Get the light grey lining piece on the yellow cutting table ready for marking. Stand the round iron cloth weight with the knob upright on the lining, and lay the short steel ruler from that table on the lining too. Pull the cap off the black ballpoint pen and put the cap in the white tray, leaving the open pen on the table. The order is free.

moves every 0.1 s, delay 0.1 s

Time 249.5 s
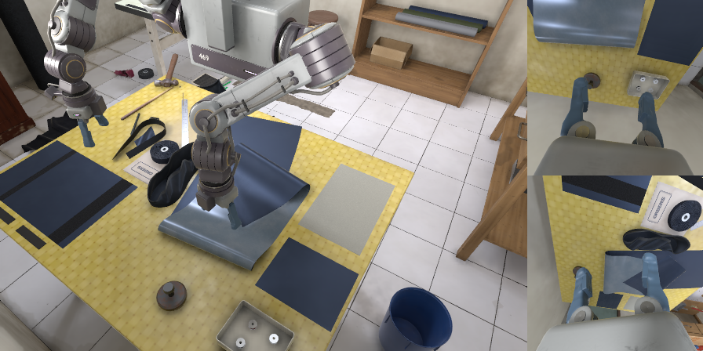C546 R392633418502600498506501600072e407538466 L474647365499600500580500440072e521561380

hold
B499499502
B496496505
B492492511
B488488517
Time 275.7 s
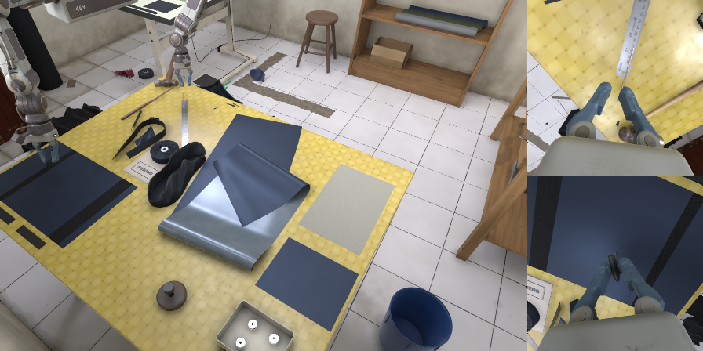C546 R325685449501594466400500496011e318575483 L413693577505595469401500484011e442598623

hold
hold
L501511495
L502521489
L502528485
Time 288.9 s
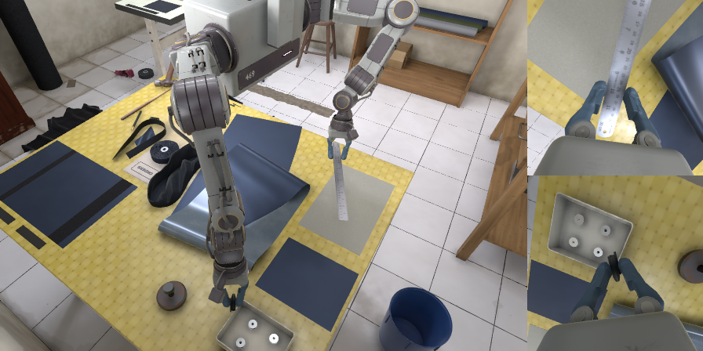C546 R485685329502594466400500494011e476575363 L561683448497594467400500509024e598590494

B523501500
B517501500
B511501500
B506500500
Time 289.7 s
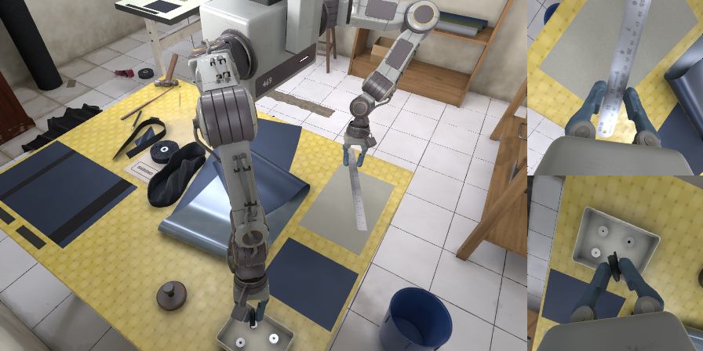C546 R491685324502594466400500494011e483575358 L568683443497594467400500509024e604590488

hold
R503510494500499500500 L501514502
R506522488500498500500 L501529503
R508536485 L501544504
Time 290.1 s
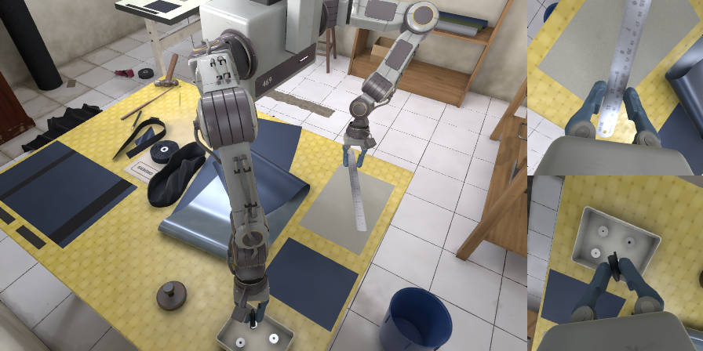C546 R493690322502594466400500493011e484578358 L568689444497594467400499509024e604592488

R507543487499498500500 L501550504
R504540492 L501545503
R502532496 L501534502
R501523499 L500524501
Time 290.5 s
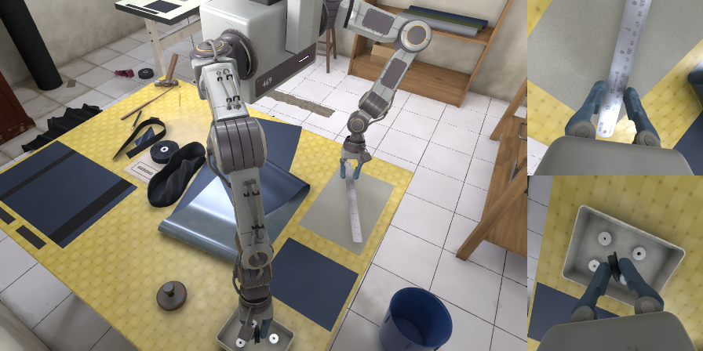C546 R494701319502594466400500492011e487592358 L568702444497594467400499509024e602603487

R501517500 L500517500
R500511500 L500511500
L500505500
hold
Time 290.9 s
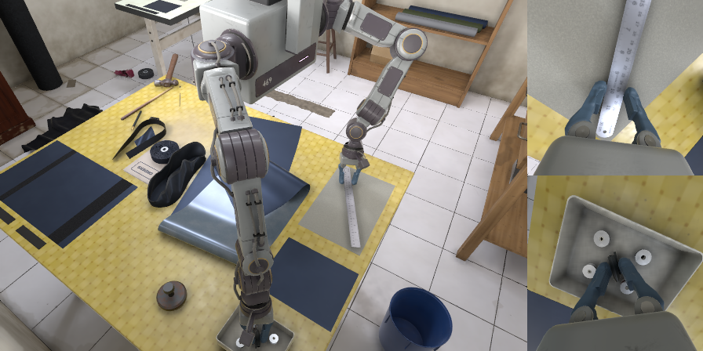C546 R494705319503594466400500492011e488596359 L568706445497594467400499509024e601606486

hold
hold
R500500500500500500510 L500500500500500499511
R500500500500500500507
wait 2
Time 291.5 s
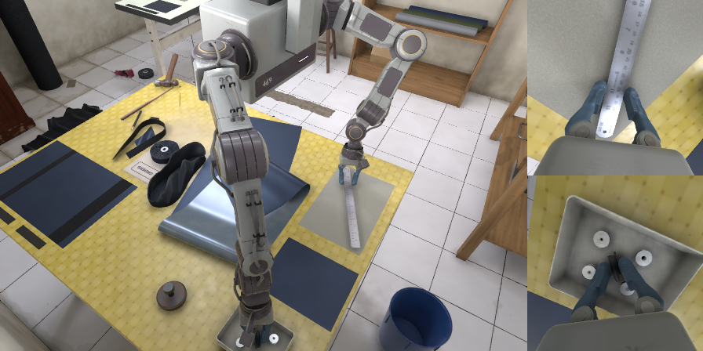C546 R494705319503594466400500492017e488596359 L568706445497594467400500509029e601606486

hold
hold
R500493500 L500494500e503497505
R500480500 L500482501
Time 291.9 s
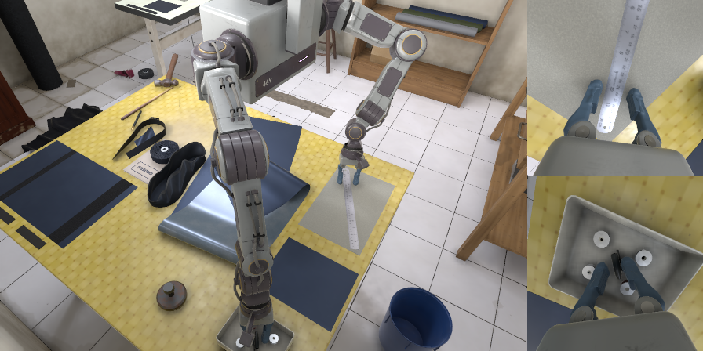C546 R494705319503594466400500492018e488596358 L568706445497594467400500509035e601606486

R497465501501500500530 L500468505
R493452504 L501455512
R482452511501501500500 L502448518
R468462520501504500500 L503445523
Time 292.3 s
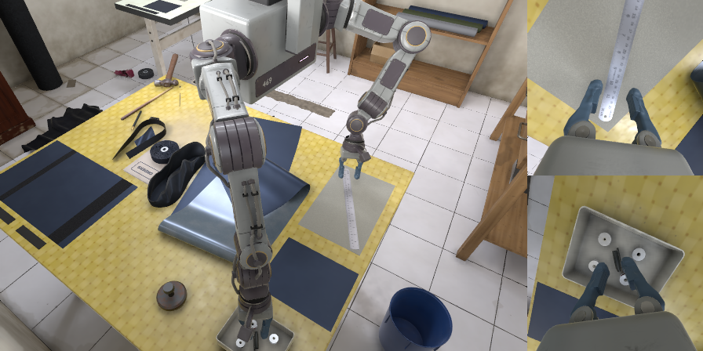C546 R493694320503594466400500492020e484582357 L568695447498594467400501509035e604597491

R454476528501506500500 L502449523e510462530
R446486533501507500500 L501458519e506469526
R443492535501507500500 L500471513e503479519
R442495535501507500500 L500484507e501488510
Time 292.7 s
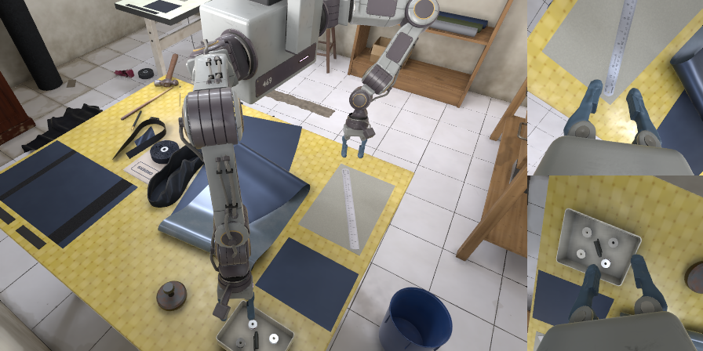C546 R478685328501594466400500498048e474573357 L569679454497594467400500509035e606586499

R442496535501507500500 Le499495505
R442497535502507500500
R442496535502507500500 L500499501
R443495534501507500500
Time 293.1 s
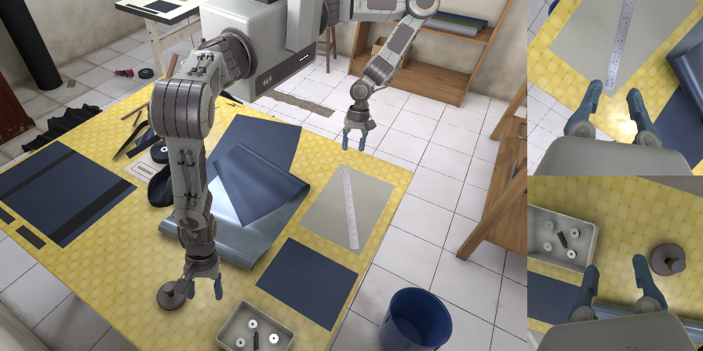C546 R459684339499595468400500505048e463570358 L569677455497594467400500509035e607584500

R448496531501506500500
R457497526501505500500
R470498518
R483499510500502501500
